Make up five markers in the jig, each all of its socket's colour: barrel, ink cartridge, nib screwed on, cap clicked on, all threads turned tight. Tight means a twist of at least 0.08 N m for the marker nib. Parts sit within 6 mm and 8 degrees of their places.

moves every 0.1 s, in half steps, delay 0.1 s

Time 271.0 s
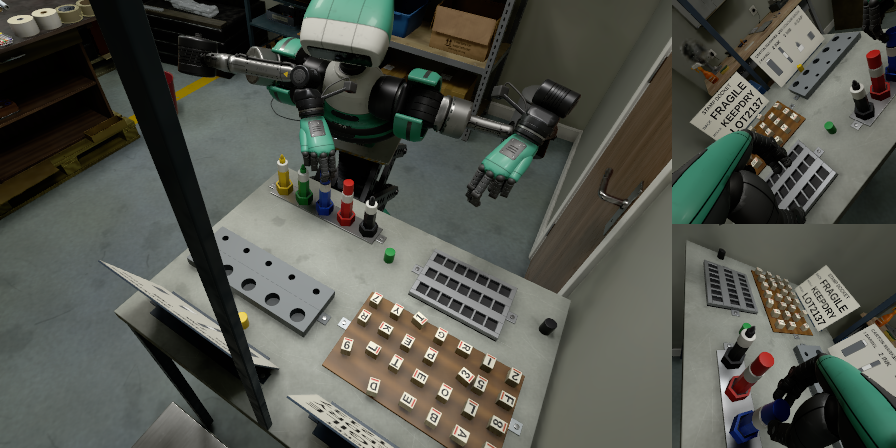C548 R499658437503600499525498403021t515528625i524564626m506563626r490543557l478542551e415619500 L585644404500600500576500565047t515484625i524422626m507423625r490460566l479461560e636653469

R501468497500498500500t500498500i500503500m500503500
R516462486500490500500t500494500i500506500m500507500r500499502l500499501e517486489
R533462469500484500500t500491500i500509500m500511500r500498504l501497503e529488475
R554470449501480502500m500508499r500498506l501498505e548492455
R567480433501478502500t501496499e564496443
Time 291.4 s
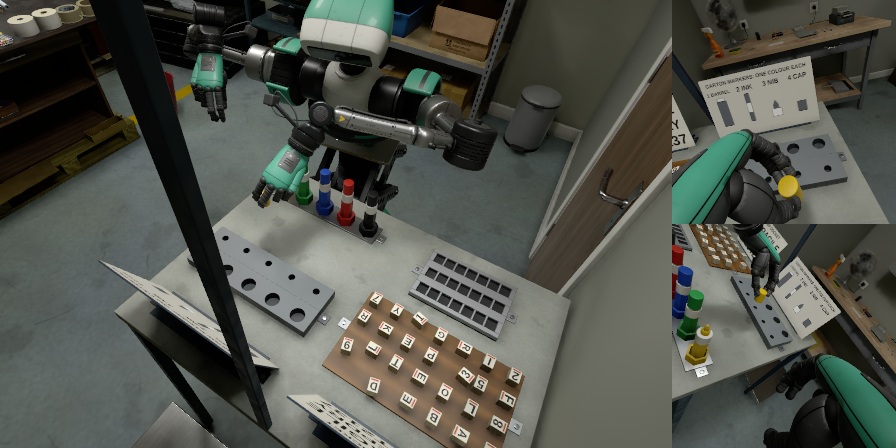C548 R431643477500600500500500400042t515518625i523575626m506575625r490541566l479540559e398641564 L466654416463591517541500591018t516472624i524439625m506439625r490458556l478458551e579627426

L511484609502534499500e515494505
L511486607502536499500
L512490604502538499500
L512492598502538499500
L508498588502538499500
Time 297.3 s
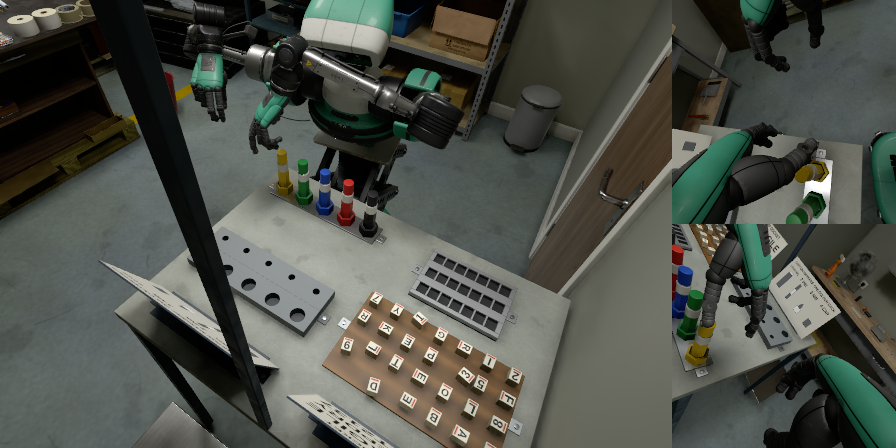C548 R431643477500600500500500400042t515518625i523575626m506575625r490541566l479540559e398641564 L473646453534594506593466516040t572415587i526363604m505358613r483389619l465420606e557617430

Lt492485488m500494495r500477488l493466488
Lt497498499i501503503m500509507r500497497l499491493
Lt496507510i502513512m500551522r501522513l500505503
Lt487514517i502520516m501595498r505574509l508541512
Lt477519516i502522515m501591455r507596470l517573490
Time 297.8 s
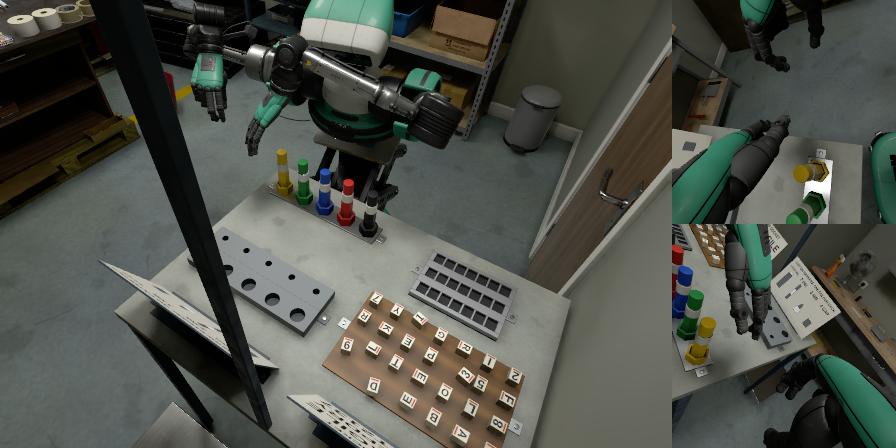C548 R431643477500600500500500400042t515518625i523575626m506575625r490541566l479540559e398641564 L473646453534594506593466516001t555406586i528371610m506408626r485394620l461399600e557617430

Lt479516511m500553442r505568444l517566459
Lt485506502i500508504m500513463r502524451l516530452
Lt495503500i500507503l505504475
Lt498502499m500500494r500500494l499499493
Lm500499495r500499495l500499497
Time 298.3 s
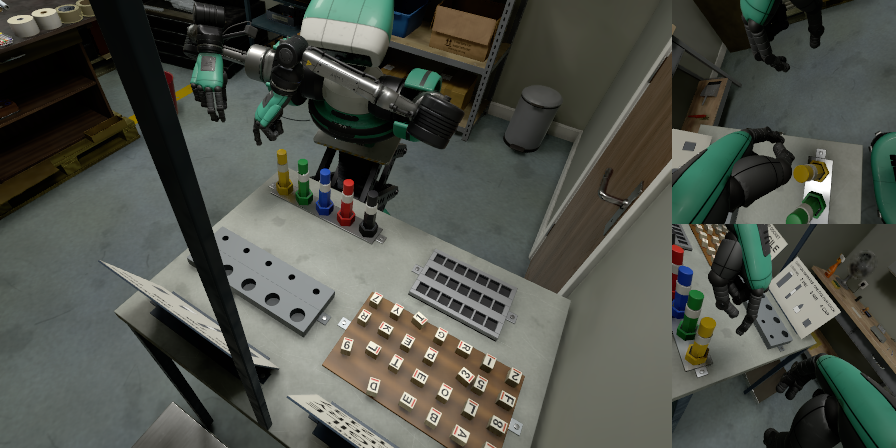C548 R431643477500600500500500400042t515518625i523575626m506575625r490541566l479540559e398641564 L473646453534594506593466516000t534420594i529389621m505461568r490463563l478463558e557617430

L511496500500502500500
L525496499500506500500t500501500
L544502497500508500500l500500499
L556512497500508500500e554510491
L548516498500508500500
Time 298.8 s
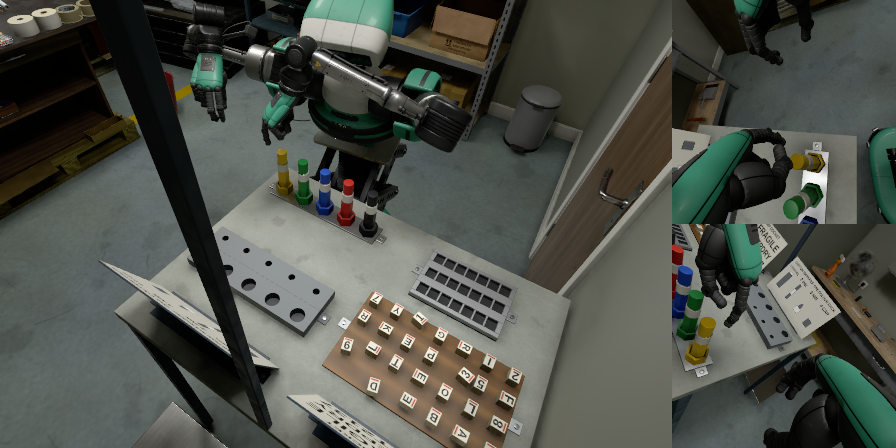C548 R431643477500600500500500400042t515518625i523575626m506575625r490541566l479540559e398641564 L481647452534594504593466511000t533422594i529390621m505460564r490462559l478462555e564618428

L529516498500506500500
L513512500
hold
hold
hold
hold
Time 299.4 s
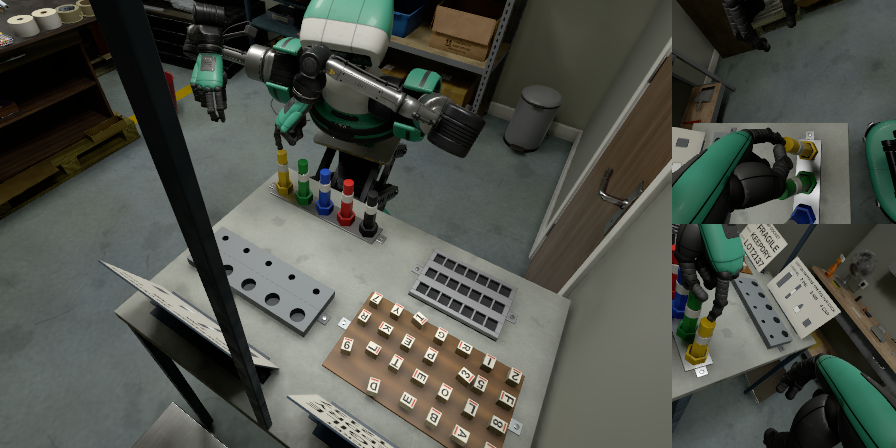C548 R431643477500600500500500400042t515518625i523575626m506575625r490541566l479540559e398641564 L485650452534594504594466509000t533422594i529390621m505460564r490462559l478462554e568620428

hold
L500506500500502500500
L503512501501502497500
L504518501502500493500
L504518501501500491500
L504524501500500487500
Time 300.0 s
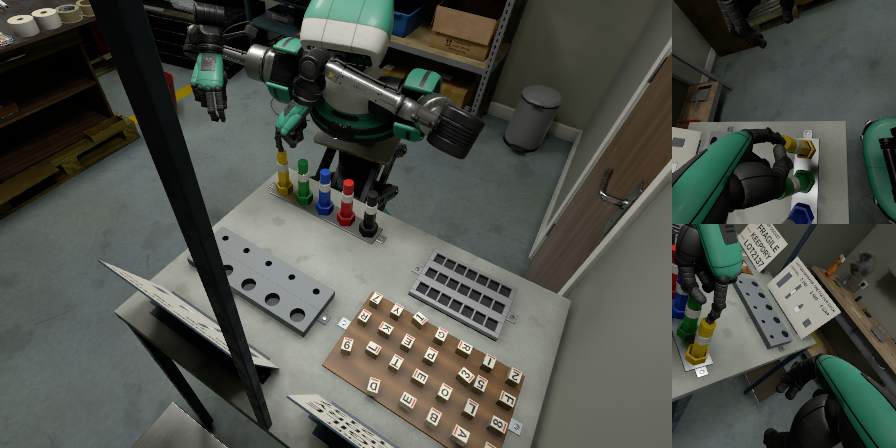C548 R431643477500600500500500400042t515518625i523575626m506575625r490541566l479540559e398641564 L485651452536593504593464508000t533422594i529389621m505460564r490462559l478462554e568621427

L506532500500500483500i500501501
Li500502501
Li500502501
L503532497i500503502
hold
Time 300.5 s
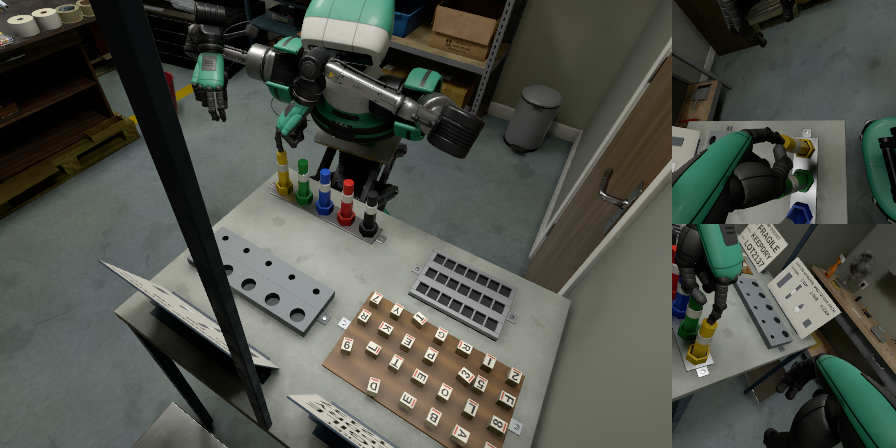C548 R431643477500600500500500400042t515518625i523575626m506575625r490541566l479540559e398641564 L485652452535593504593464508000t533422594i529389620m505460564r490462559l478462554e568621427

L504528499i500503502
L504518499500502489500
L503506497499502496500
L503490497499500498500i501502501
L509476495i500501500
